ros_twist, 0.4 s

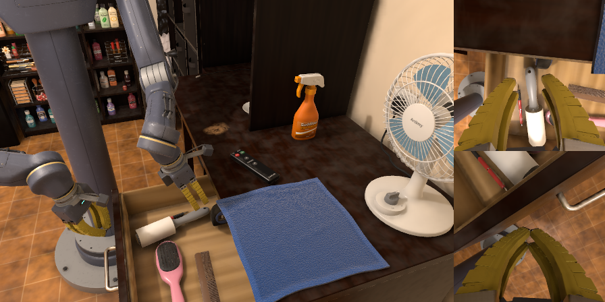R 470 -148 37, 13 28 -95, 48 -86 -19, 0. L 590 92 96, 8 33 -94, 98 -21 0, 47. Camera 1148 -298 740, -60 55 -58, 67 74 0

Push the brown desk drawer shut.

right_twist: {linear: {x: 0.011, y: 0.026, z: 0.000}, angular: {x: 0.00, y: 0.00, z: 0.00}}
right_gripper: {position: 0.000}
left_twist: {linear: {x: 0.000, y: 0.000, z: 0.073}, angular: {x: 0.01, y: -0.01, z: 0.00}}
left_gripper: {position: 0.087}
